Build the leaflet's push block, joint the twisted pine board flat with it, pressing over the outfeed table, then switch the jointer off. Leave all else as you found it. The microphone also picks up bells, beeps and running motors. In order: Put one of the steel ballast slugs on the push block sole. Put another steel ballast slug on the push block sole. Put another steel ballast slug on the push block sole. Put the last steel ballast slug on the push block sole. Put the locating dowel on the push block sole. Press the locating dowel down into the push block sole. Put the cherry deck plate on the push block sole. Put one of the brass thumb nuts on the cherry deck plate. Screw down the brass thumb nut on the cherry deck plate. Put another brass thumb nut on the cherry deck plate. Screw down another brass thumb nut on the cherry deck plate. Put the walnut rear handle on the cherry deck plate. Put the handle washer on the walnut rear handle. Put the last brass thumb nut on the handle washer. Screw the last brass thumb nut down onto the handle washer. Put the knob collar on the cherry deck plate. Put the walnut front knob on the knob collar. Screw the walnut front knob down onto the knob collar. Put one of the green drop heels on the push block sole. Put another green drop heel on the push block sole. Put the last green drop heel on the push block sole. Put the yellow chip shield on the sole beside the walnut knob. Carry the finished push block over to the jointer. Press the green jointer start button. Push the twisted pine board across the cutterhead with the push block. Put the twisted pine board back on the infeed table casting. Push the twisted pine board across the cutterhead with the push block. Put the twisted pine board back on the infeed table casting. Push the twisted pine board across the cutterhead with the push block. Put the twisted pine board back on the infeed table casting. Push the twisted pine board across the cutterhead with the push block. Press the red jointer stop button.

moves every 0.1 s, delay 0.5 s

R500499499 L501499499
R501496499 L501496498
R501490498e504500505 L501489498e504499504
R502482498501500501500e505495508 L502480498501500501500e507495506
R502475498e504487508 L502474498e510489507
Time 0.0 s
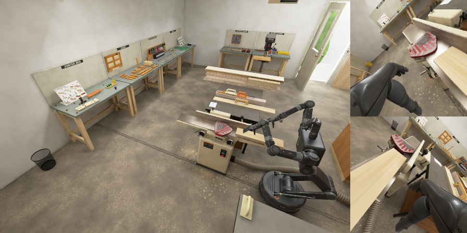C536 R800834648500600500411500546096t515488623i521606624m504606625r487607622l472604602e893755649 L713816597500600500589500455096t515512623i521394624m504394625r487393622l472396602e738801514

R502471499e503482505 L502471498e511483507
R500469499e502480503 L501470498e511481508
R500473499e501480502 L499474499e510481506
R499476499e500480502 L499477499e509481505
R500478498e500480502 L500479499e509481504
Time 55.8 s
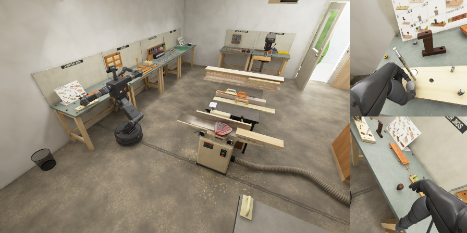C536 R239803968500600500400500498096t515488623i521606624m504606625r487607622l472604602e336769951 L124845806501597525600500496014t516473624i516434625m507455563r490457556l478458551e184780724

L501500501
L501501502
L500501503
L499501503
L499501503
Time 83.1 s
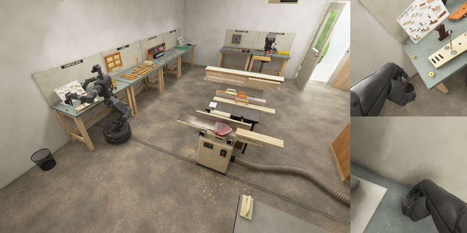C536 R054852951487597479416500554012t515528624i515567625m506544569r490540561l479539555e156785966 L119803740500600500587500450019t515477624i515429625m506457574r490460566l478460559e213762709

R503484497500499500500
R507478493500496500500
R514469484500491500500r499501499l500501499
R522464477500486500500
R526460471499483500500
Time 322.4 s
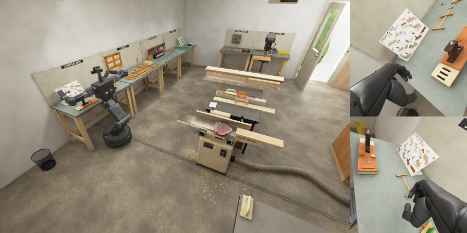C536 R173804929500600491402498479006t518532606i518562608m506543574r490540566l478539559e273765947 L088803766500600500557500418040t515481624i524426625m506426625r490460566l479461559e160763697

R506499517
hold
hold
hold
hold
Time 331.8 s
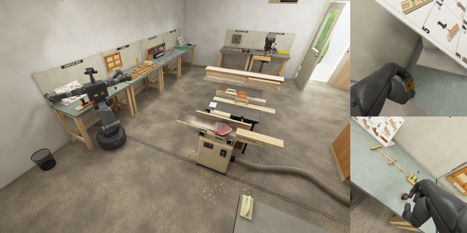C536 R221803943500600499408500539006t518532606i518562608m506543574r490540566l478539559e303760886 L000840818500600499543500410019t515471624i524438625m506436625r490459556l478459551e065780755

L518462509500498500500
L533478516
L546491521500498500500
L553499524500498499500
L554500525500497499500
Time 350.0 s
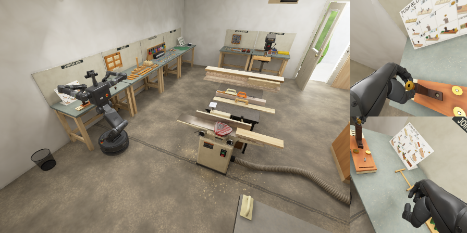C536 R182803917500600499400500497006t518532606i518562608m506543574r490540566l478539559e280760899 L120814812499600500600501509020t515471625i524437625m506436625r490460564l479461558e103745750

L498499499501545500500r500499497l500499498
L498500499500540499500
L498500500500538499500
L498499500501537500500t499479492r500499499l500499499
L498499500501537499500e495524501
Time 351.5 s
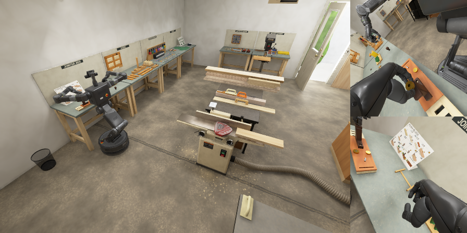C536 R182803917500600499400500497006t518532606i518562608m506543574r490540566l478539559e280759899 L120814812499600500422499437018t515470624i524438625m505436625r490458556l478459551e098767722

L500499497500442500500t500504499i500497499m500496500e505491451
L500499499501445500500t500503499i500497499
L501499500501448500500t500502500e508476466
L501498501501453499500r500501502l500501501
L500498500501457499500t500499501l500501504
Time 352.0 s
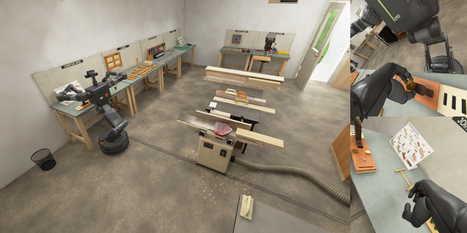C536 R181803918500600499400500497006t518532606i518562608m506543574r490540566l478539559e280759899 L119814813500600499404499472023t515473625i525435626m505435625r490458556l478459551e097769733

L500500499501459499500i499500501m501500500r500501506l500501503e505479493
L500499499500460500500t500499500l501501506
L500500499500460500500
L499498500500458500500r500500502l501501504
L499499500500454500500r500500502
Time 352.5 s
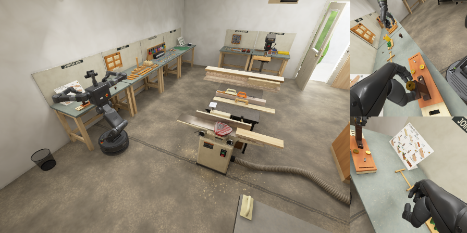C536 R182803917500600499400500497006t518532606i518562608m506543574r490540566l478539559e280759899 L120814812499600499464499407031t515477624i525431625m505431626r490458556l478459551e100761714

L499499500500449500500r500500502e493492542
L499500500501445500500r500500502
L498499500500443500500i500502500m500501500r500501502e498489561
L499500500500441500500t500495500i500507500m500505500
L499500499499440500500e508490565
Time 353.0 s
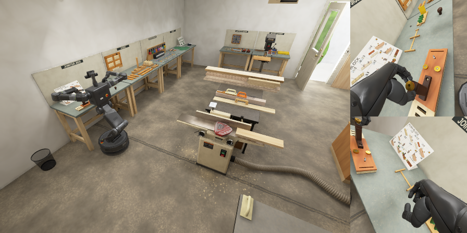C536 R182803917500600499400500497006t518532606i518562608m506543574r490540566l478539559e279761899 L120814812500600500526500403029t515475624i524431626m506431626r490459562l478461558e101754715

L500500499499469500500t500495500i500507500m500506500
L500500498499512500500t500499499i500502499m500501499
L499500497499546500500t502490498i499506498m500505498r500499499l500500499e496500456
L500500497500557500500t503482495i498508497m500508496r500500497l501500497
L500499498500558500500t502480494i498510497m500509497e501507440
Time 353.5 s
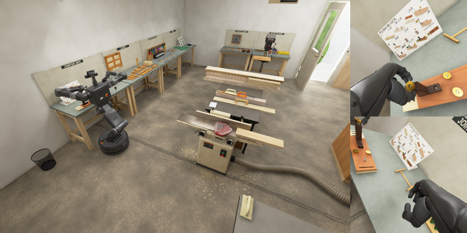C536 R182803917500600499400500497006t518532606i518562608m506543574r490540566l478539559e280760899 L120814812500600501596500471027t515475624i524433626m506432626r490460566l479461559e100750740

L500499499500557500500t500479493i498511496m499509496r500500497l501499497
L500499500500553500500t499481493r500500497l501499497
L500499499500548499500i498512496e506506465
L499499499501543499500r500500497l500500498
L499499499501541499500
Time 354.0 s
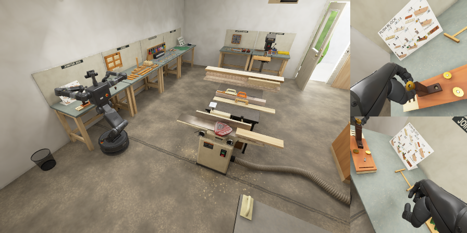C536 R181803917500600499400500497006t518532606i518562608m506543574r490540566l478539559e279760899 L120814812500600500592500461021t516472624i524437626m506436625r490460565l478461559e100749734

L499499500501540499500t499481494r500499497l500500498
L499499500501539499500e496522501
L498499500500542499500e493538510
Re499502500 L498499500500546500500r500499499l500499499e492547520
L499499500500552500500
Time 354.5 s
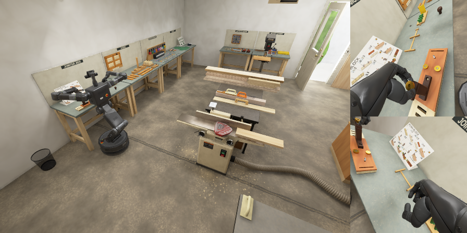C536 R182803917500600499400500497006t518532606i518562608m506543574r490540566l478539559e280760899 L120814812500600499519499402019t516470624i524437625m505436625r490460560l479460554e102753714

L499499500500556500500
L499499500500559500500t499487496i499507498m500505498
L499499500500560499500t500497500i500502500m500501500
L499499500500551499500t500501500i500499500m500499500e499501548
L499499500500524500500t500501500i500499500m500499500
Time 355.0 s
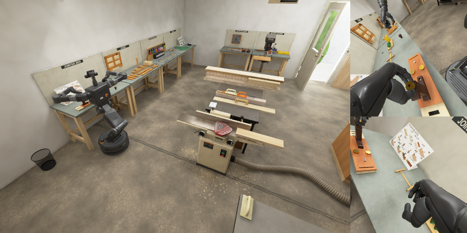C536 R182803917500600499400500497006t518532606i518562608m506543574r490540566l478539559e280759899 L120814812500600499450499414019t516471624i524438625m505436625r490459557l479460552e100766716

L499499499499497501500t499502500i500498500m500498500
L500499498499483500500t499502500i499498500m500497500
L500499498500480500500t500503500i499498500m500497500
L500499499500480500500t500502499i499498499m500499499
L500499500500476500500t500501500i500498500m500499500r500500502l500501502
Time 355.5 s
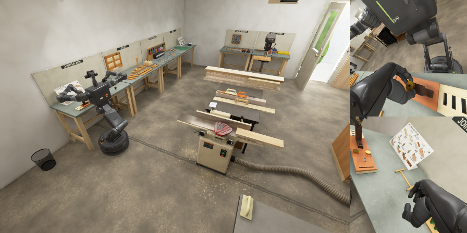C536 R182803917500600499400500497006t518532606i518562608m506543574r490540566l478539559e280760899 L120814812501600500400501491021t517472624i524436626m505436625r490459557l478459552e098773738

L500500500500462500500t499500500r500501504l500501504e503495466
L499500499500450500500m501499501r500501503l500501503
L499499497500447500500r500501506l501501505
L500499498501449500500i500500499e507480467
L501499499501453500500r500500504l501500504
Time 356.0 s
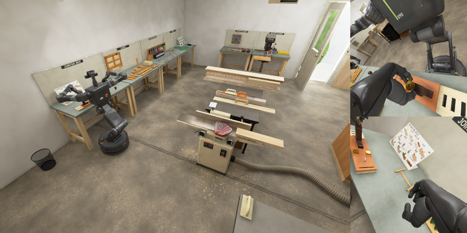C536 R181803917500600499400500497006t518532606i518562608m506543574r490540566l478539559e279760899 L120814812500600500403500475027t516475624i523433626m505432625r490459557l478459552e097773733

L501498500501457500500l500500502
L501499500500459499500r500500501e503481494
L499500499500458499500
L499500499500456500500
L499499499500454500500e495492521
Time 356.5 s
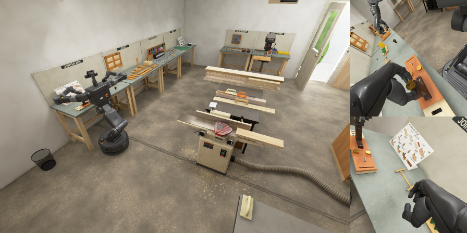C536 R181803917500600499400500497006t518532606i518562608m506543574r490540566l478539559e280760899 L119814812500600499452499412029t515475624i523431626m506431625r490460564l479461558e100768715

L499499500500451500500
L499499500500447500500
L499499501500444500500e494493558
L499499500500441500500t500498500i500501500m500503500
L499500500499440500500t500496500i500503500m500505500e505479566
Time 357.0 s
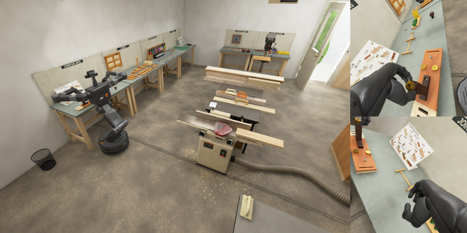C536 R182803917500600499400500497006t518532606i518562608m506543574r490540566l478539559e280760899 L120814812500600499524499403029t515475624i523431625m506431625r490460566l479461559e101760713

L500500499499444500500t500496500m500505500e514464561
L499498499499463501500t500496500i500504500m500505500
L500498498499484501500t500501500i500504500m500501499e507486518
Lm500501499
Li500504500
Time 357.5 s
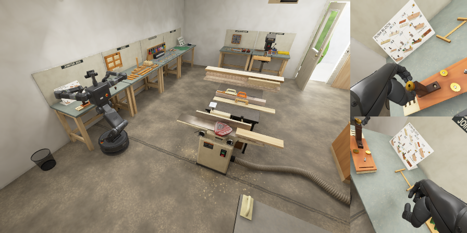C536 R182803917500600499400500497006t518532606i518562608m506543574r490540566l478539559e280760899 L120814812501600501592500460028t515475624i523431625m506432625r490460566l479461559e098757736

Lt500492498i500502499m500506498
L500500499500512500500t501486497i499504499m500508498r500500497l501500497e501494493
L500500499500534499500t501485496i499505498m499508497e498490470
L500500499500551499500t501486496i499506498m499508497r500500497
L500500498501559500500t500486496r500500497l501500497e496504439
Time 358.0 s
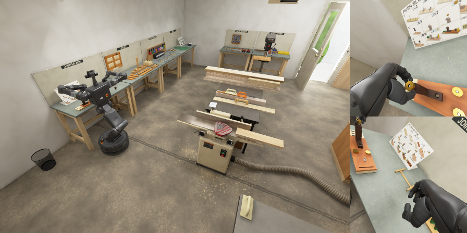C536 R182803917500600499400500497006t518532606i518562608m506543574r490540566l478539559e279760899 L120814812499600500599501512023t515473624i524436625m506434626r490460566l479461559e102747752

L499500498501558500500t500485496i499506498m500509497
L499499499500557500500t499483495i499507498r500500497
L499500499500552500500t499481494i499509497m500511496r500500497l500500498e505508454
L499500499501547500500
L499500499501543499500r499499498l500499498
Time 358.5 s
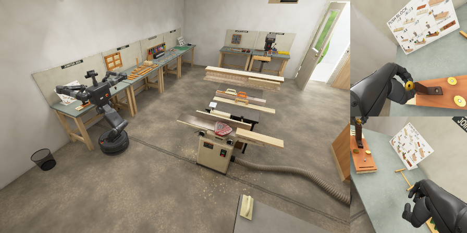C536 R182803917500600499400500497006t518532606i518562608m506543574r490540566l478539559e279760899 L120814812500600500596499473019t516471624i523437625m506436625r490460563l479461557e101745741

L499500499500539499500t498481494
L499499500500538500500
L499500500501537500500r500499499l500499499
L498499500501539500500e493531504
L498500500500544500500e490546512
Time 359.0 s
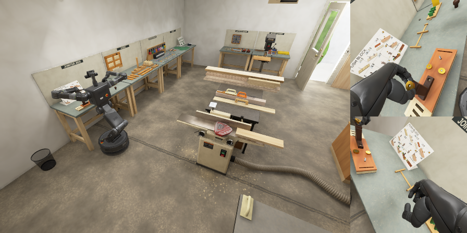C536 R182803917500600499400500497006t518532606i518562608m506543574r490540566l478539559e280760899 L120814812500600499535500406018t517470624i524437625m506436625r491460559l479461553e102748716

L498500500500549500500i498507498r500499499l500499499
L498500500500554499500
L499500500500557500500t498483495i499506498m500509496
L499500500500560500500t499493498i500503499m500504498e495510551
L499500500500557500500t500501500i501500500m500499500r500501501l500501501
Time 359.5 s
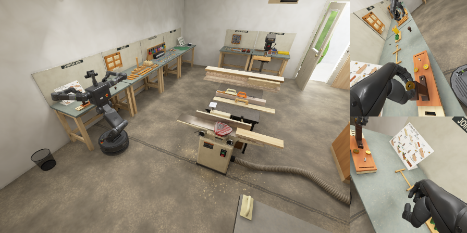C536 R182803917500600499400500497006t518532606i518562608m506543574r490540566l478539559e280760899 L120814812500600500470500405018t516471624i524438624m506437625r490459557l479459552e101755713

L499499500499524500500t500501500i500499500
L500500500499480500500t499502500i500499500m500498500e500498484
L499500498499450501500t498501500i500498500
L499499497500442500500t499502500i500498500m500497500e505489449
L500498498501445500500i499499499
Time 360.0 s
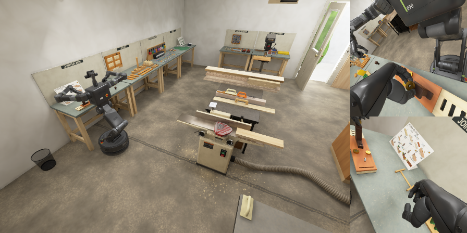C536 R182803917500600499400500497006t518532606i518562608m506543574r490540566l478539559e280760899 L120814812500600500410500457019t517471624i524438625m506437625r490458556l478458551e097768731

L501499499501449500500e508480466
L501500500500453500500
L500499500500457500500t499500500i500499501m500499500r500500502l501501503
L500498500501460500500l501501504e506477492
L500499499501461500500i500499501m500499500r500500504l500501503
